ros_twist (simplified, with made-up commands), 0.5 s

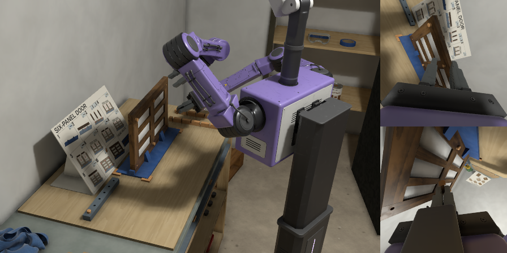R 566 27 1024, 11 98 -15, -81 0 -58, 7. L 449 174 1246, 55 53 -64, 80 -10 59, 30. Base. Camera -711 1219 1924, 62 -61 -49, -69 -72 3

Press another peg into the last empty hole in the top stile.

right_twist: {linear: {x: -0.138, y: 0.074, z: 0.033}, angular: {x: 0.72, y: -1.25, z: 0.60}}
right_gripper: {position: 0.000}
left_twist: {linear: {x: -0.040, y: 0.033, z: -0.110}, angular: {x: -0.88, y: 0.34, z: 1.13}}
left_gripper: {position: 0.030}
cmd_vel: {linear: {x: 0.000, y: 0.000}, angular: {z: 0.000}}
